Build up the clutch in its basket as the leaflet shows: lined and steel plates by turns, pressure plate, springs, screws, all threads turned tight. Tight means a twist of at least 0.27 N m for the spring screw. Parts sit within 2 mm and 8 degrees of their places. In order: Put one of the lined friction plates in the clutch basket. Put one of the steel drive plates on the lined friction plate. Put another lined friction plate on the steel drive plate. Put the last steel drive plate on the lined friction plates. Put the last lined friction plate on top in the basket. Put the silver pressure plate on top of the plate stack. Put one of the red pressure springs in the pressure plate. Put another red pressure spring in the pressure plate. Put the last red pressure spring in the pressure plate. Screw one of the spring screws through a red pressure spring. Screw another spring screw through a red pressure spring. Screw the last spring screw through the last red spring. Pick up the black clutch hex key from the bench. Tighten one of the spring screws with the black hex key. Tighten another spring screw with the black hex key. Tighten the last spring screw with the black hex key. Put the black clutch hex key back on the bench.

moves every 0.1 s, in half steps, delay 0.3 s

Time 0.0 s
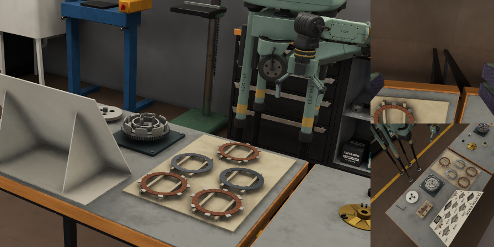C522 R594630624500600500590500457120e666588674

hold
B502498499
B508492497
B516483493
B525474490
B531467487
B535463485
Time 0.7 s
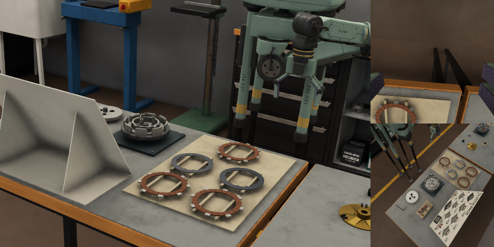C522 R591630623500600500590500456120e664588674

B538460484
B538459484
B536461484
B532465486
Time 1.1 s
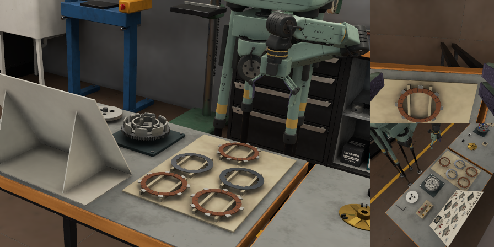C522 R564630618500600500588500452120e639588665

B527472489
B520479492
B512488495
hold
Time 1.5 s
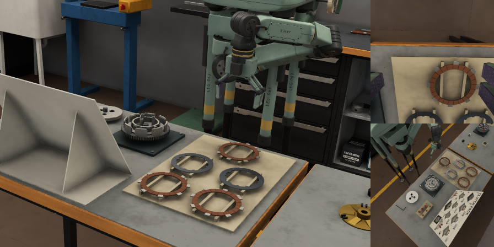C522 R539630614500600500586500449120e616588658

hold
hold
hold
hold
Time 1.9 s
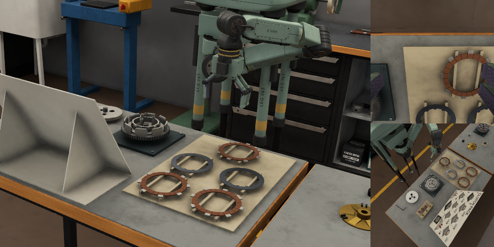C522 R534630613500600500586500448120e611588656

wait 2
E505503
E524512
E549525
E567534
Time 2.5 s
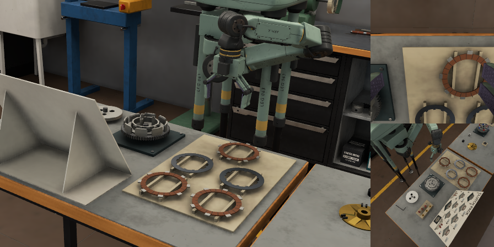C522 R534630613500600500586500448120e611588656

E563532
hold
hold
hold
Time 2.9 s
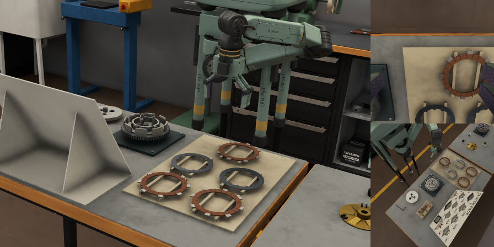C522 R534630613500600500586500448120e611588656

hold
hold
hold
hold
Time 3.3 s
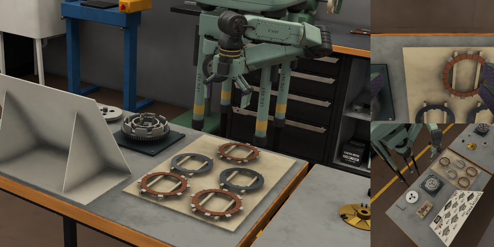C522 R534630613500600500586500448120e611588656

R505502497500468500460
R509502495500436500460e499486514
R512502493500412500460e502488515
R513504490500402500460e504502507
R514506489500398500460e503500510
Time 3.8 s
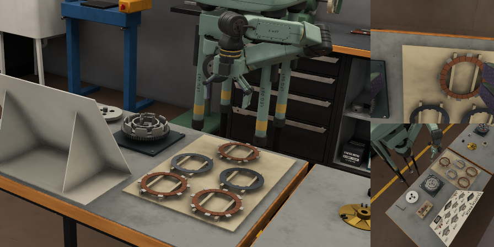C522 R535630612500600500592500461119e611587657

R513506490500396500460e504504507
R514504492500398500460e505506504
R514504492500398500460e504500507
R514504489500398500462e503502505
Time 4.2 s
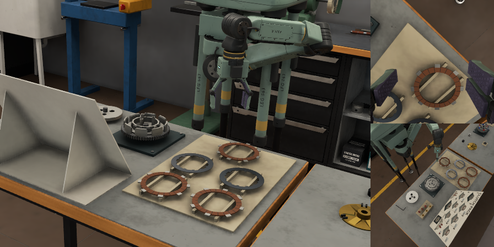C522 R538631610500600500596500529088e612586659

R513504490499398498500e501498506
R513504490499396498500e504506502
R514504492500396500500e505506504
R514504492500396500500e504502507
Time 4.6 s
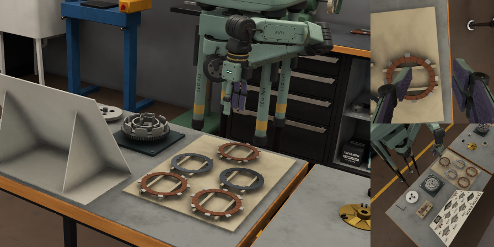C522 R541632608500600500544500590047e612587661

R513504490500396500500e502498508
R513504490499396498500e502496508
R515506491500398500500e505506504
R515506491500396500500e506506506
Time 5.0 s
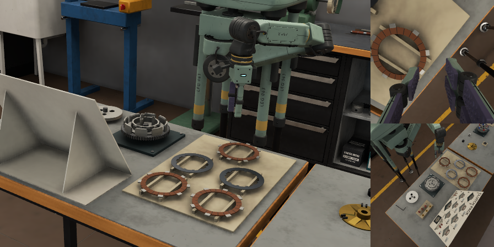C522 R543633606500600500472500596037e613587662

R513506490500396500500e504508502
R513506490499396498500e501498506
R514508492499396498500e502502503
R514510492500398500500e502498508
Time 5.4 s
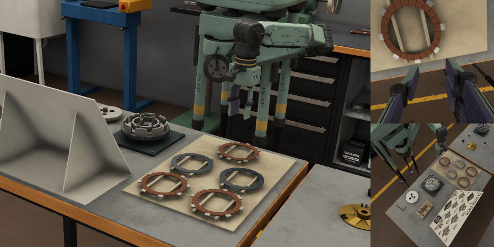C522 R546634605500600500420500560037e614588662

R513514490500396500500e508508505
R513516490500398500500e501494509
R513520490500398500500e505506504
R514528492499400498500e506506506
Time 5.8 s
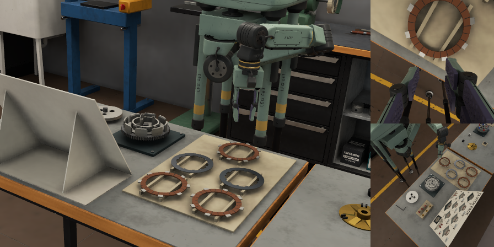C522 R549636603500600500400500490037e614588663

R512538493500408500500
R509544495500436500500
R503540498500468500500
R502526499
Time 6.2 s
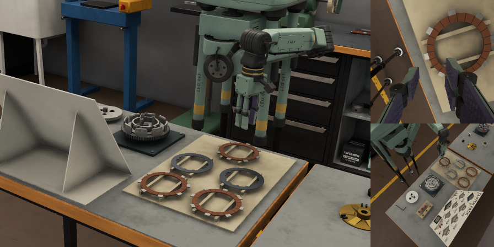C522 R551641601500600500431500427037e615589664

R500510500497498499500
R500500500
R500498500500500500500
hold
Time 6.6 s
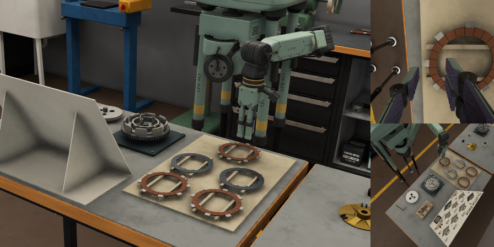C522 R552647600500600501449500414037e615588665

hold
R498514501
R499528503
R501536502
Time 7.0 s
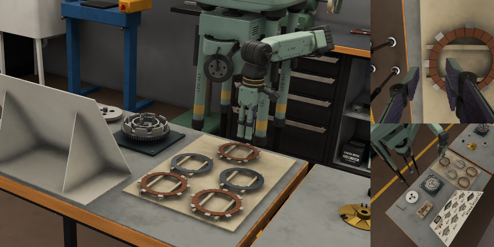C522 R552647600500600500449500414037e615588665

R500532500
R500530500
R500524500
R500516500
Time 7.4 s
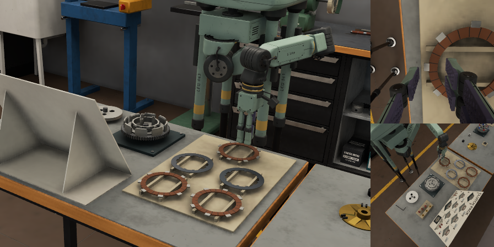C522 R552653601500600500449500414037e616591665

hold
hold
R500498500500500500464
hold
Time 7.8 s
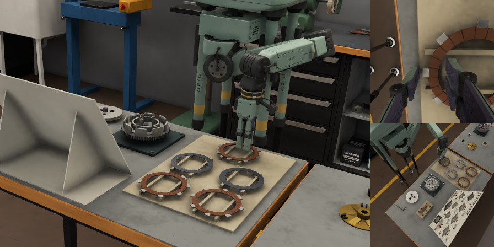C522 R552657601500600500449500414037e616592664

hold
hold
hold
hold
hold
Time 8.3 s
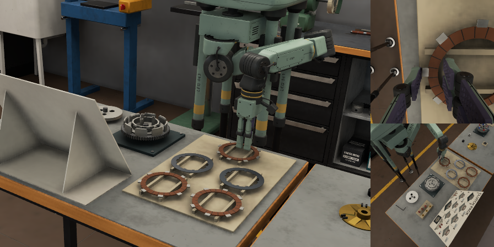C522 R552657601500600500449500414027e616592664

hold
R500478500
R500452500
R500428500e496486505
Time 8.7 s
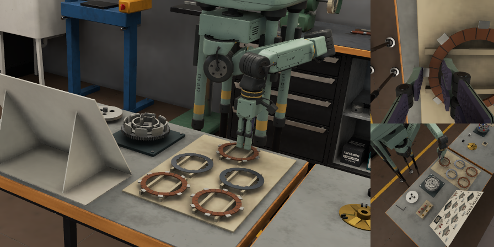C522 R552657601500600500449500414025e616592664

R496420500e498502492
R474424507500508500500e492500479
R447440513500518500500
R415464521500528500500
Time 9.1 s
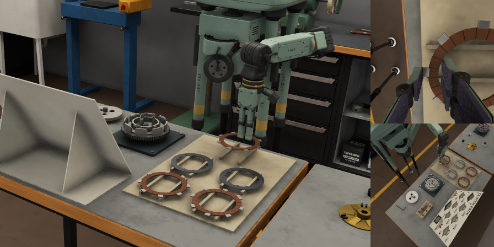C522 R552646601500600500449500414025e615589665

R393486525500534500500
R384498528500536500500
R384500528501536502500e451506411
R384500528501538502500e444522399
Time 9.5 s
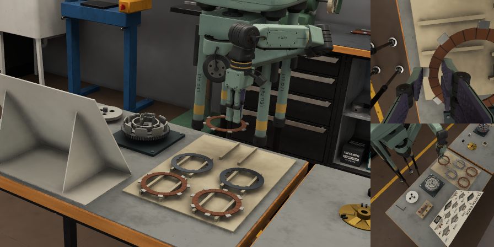C522 R536636604501600500434500424025e610586656

R383502526501538502500e432512403
R382502529501538502500e420492418
R384500528501536502500e413484426
R396502525499532503500e416508427
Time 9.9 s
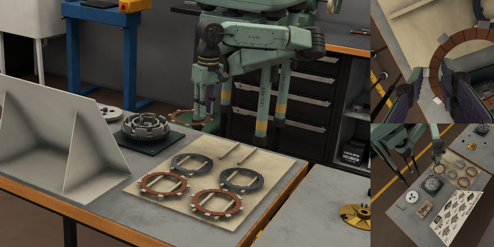C522 R513636610501600500417501444025e598587637

R407506521499530503500e419528427
R432516515499522503500e440528447
R457520510500514500500e461514470
R484514505
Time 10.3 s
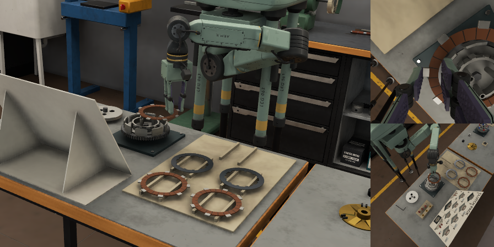C522 R493636615500600500407500463025e584585625

R497506502
hold
hold
hold
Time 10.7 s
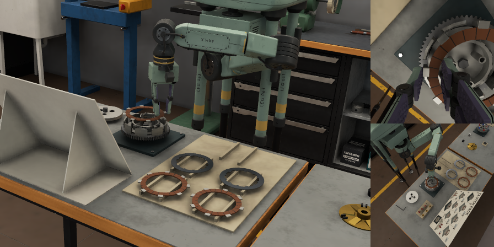C522 R485639617501600500404501472025e574589617

hold
R502510499
R503520501500498500500
R503524501
R501522502500500500510
R500512500500500500507
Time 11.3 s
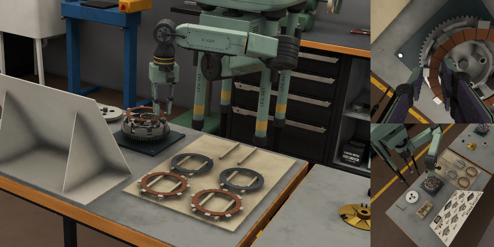C522 R485640617500600500404500472025e575589617

hold
hold
hold
hold
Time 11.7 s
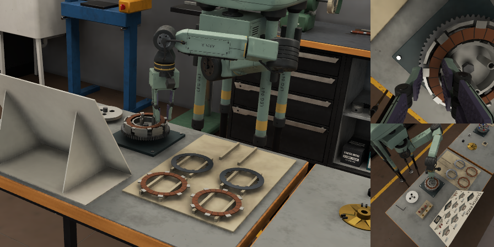C522 R486644617500600500404501471030e575591617

hold
R502476496498498501500
R509456488498494501500
R527452460500480500500
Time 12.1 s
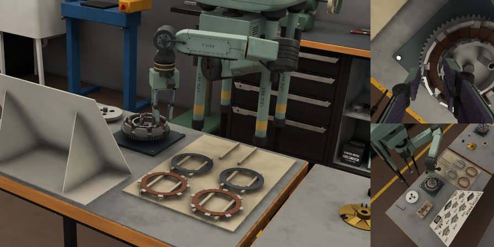C522 R486644617501600500404501471032e576591617

R550468432500464500500
R567484410500452500500
R570496404500450500500e543508525
R571500401500448500500
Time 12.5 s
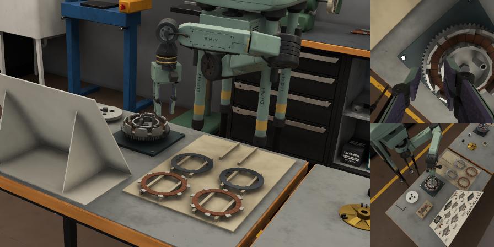C522 R488637614500600500406500465032e577588619

R571502401500448500500
R567510410499452498500
R558518423499458498500
R540534446499470498500
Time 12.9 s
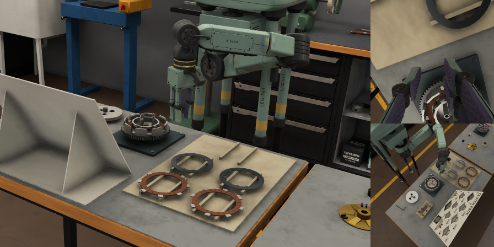C522 R502635594500600500424500435032e586589625

R523544468497484499500
R508548486497494499500
R502542496
R500528500500498500500
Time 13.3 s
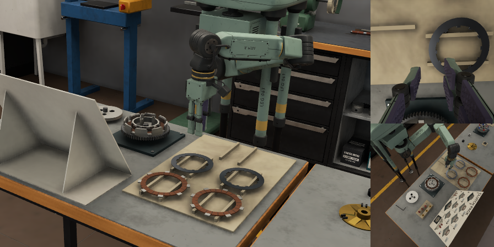C522 R514639579500600501446501416032e589590627

hold
hold
hold
R501514502
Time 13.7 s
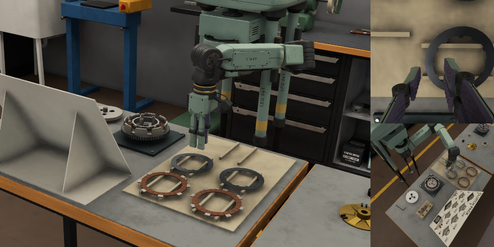C522 R515647577500600500449500414032e590593626

R501528502
R501536502
R501534502e508522498
R503530501
R500526500
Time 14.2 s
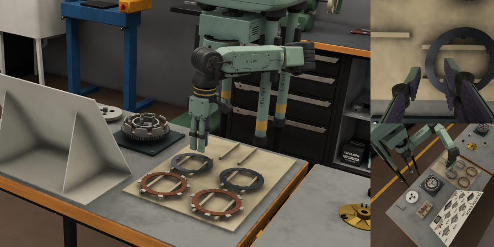C522 R515650577500600500450500414032e591594626

R500514500
hold
R500500500
R500500500500500500468
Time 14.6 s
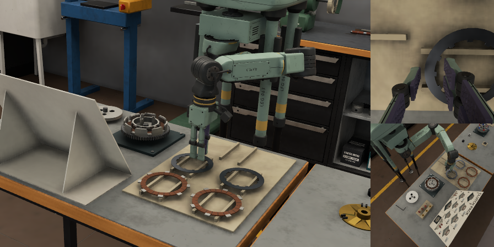C522 R515657577500600500450500414032e592598625

hold
R500500500
hold
hold
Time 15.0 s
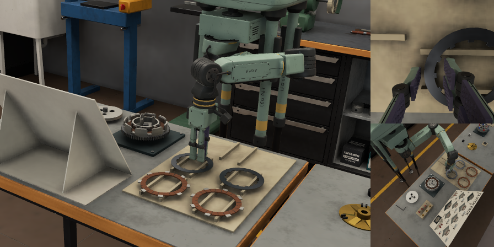C522 R515657577500600500450500414030e592598625

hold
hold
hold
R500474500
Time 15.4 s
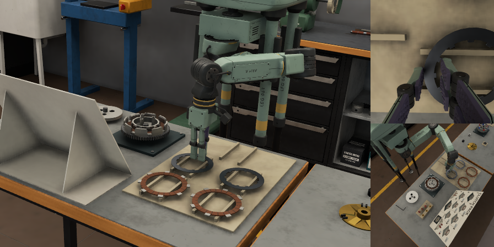C522 R515657577500600500450500414023e592598625

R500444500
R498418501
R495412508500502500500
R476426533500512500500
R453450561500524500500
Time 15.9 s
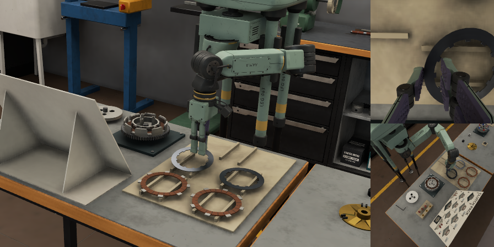C522 R515650577500600500449500414024e591596626

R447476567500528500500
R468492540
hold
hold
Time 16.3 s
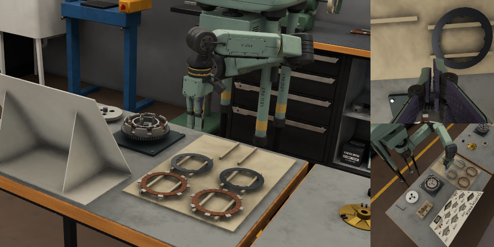C522 R509636585500600499440499420000e589588627

R511512487500496500533
R521526473500490500500
R532540460500486500500
R535546453502484499500
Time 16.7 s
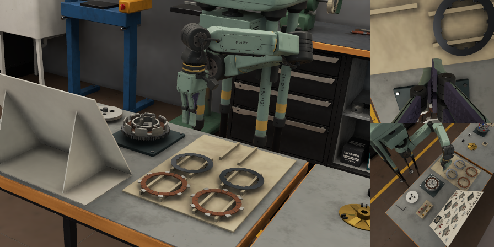C522 R507636588500600499437499422000e588587627

R532542457500484500500
R523530468500488500500
R514516485
hold
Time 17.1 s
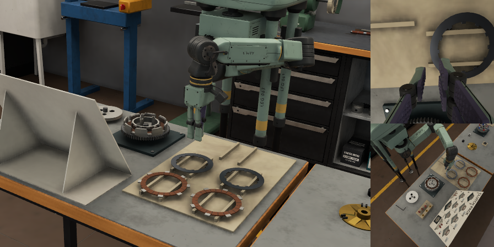C522 R513644580500600500445500416023e590591627

hold
hold
R499514498
R497530499
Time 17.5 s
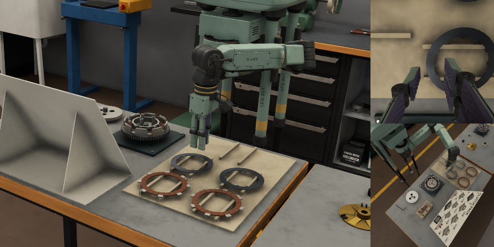C522 R515647577500600500448500414033e591593626

R498538501
R498534501
R502530499
R500526500
hold
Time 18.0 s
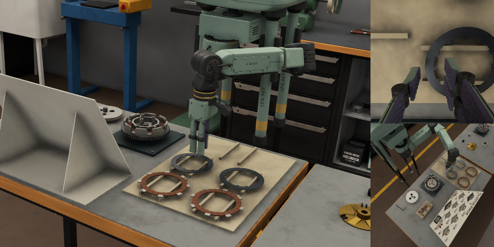C522 R515652577500600500448500414033e591595626

R500504500
hold
R500500500500500500467
hold
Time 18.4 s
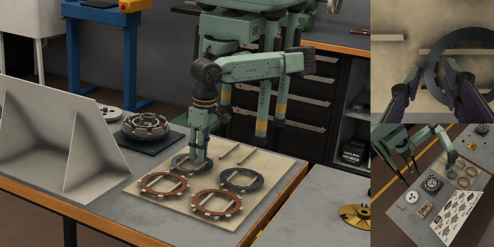C522 R515657577500600500448500414033e591597625

hold
hold
hold
hold
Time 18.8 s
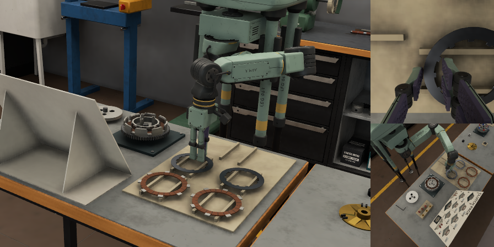C522 R515657577500600500448500414024e591597625

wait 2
R500494500
R500486500
R500480500
R500482500
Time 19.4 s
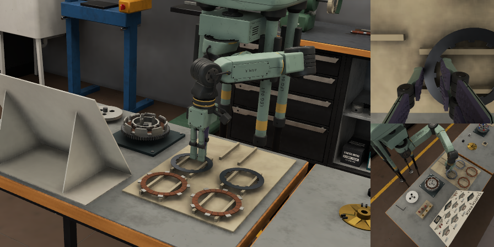C522 R515657577500600500448500414023e591597625

R500488500
hold
hold
hold
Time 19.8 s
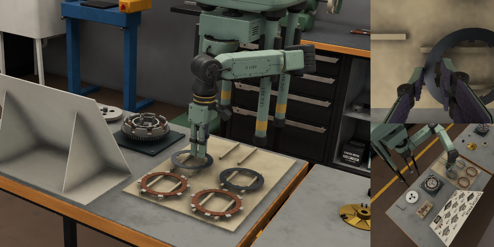C522 R515654577500600500448500414023e591596626

R500474500
R500448500
R496424505500502500500
R488420514500506500500e489470504
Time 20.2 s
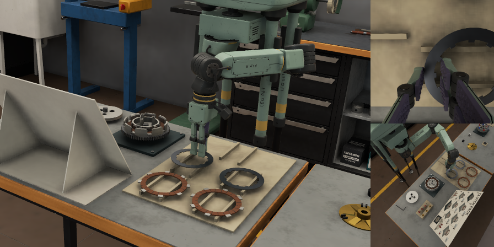C522 R515653577500600500448500414023e591595626

R466438544500516500500
R444466574500528500500
R427488593500536500500
R422496599500540500500
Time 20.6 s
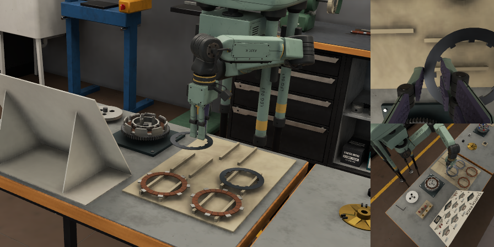C522 R512637581500600500444500417023e589589627

R423500600500540500500
R426500598503538501500e458496474
R429504594503536501500e454498470
R436508583503532501500e454502470
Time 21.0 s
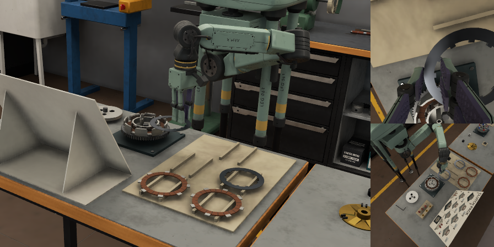C522 R499636598500600499426500432023e585586626

R453516558501522502500e463520469
R472522535501514502500e474540469
R488518514e488536477
hold
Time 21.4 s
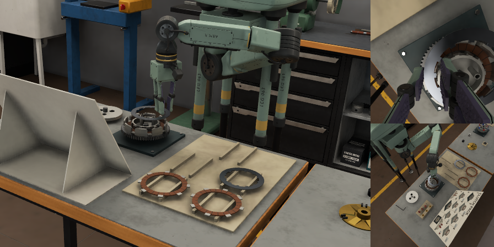C522 R485637617501600500412500453023e575586619

hold
hold
R498510501500498500500
R499520503500496500500
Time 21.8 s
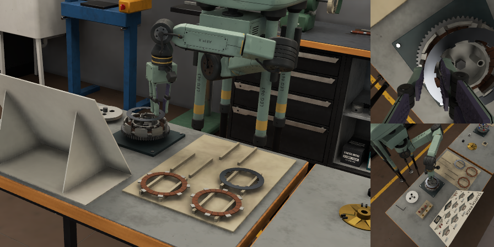C522 R483639619500600500411500455023e573590616

R499524503
R501522502500500500510
R500524500502500499507
hold
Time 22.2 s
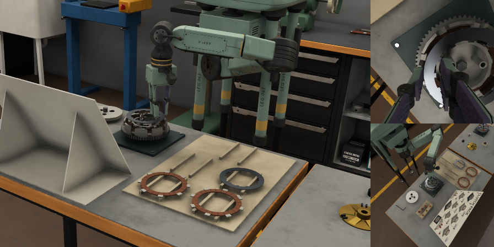C522 R483641619500600499411499454023e573591616

R500522500505500497500
hold
hold
hold
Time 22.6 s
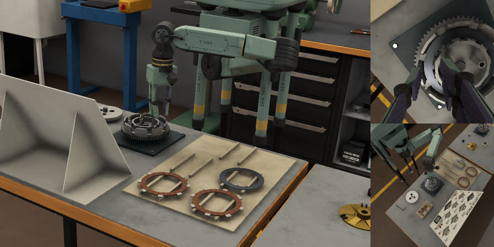C522 R483641619498600497411497454029e574591616

R503498498
R507476489507496496500
R510464454503490498500
R515466421502482499500
